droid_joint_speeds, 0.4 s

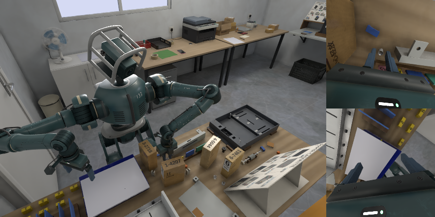R joints 117 83 -99 134 -75 101 -78, 296 -313 987, 0 0 -100, -76 -65 0, 110. L joints 104 31 -127 131 79 -60 99, 299 120 805, 0 0 -100, 0 100 0, 28. Torso joints 338. Base. Camera 865 -221 1673, -69 39 -61, 51 86 -2

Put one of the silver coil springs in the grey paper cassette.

[0.00, 0.00, 0.00, 0.00, 0.00, 0.00, 0.00, 0.00, -0.06, -0.01, -0.01, -0.03, -0.07, 0.01, 0.01, 0.75, 0.000, 0.000, 0.000, 0.000]
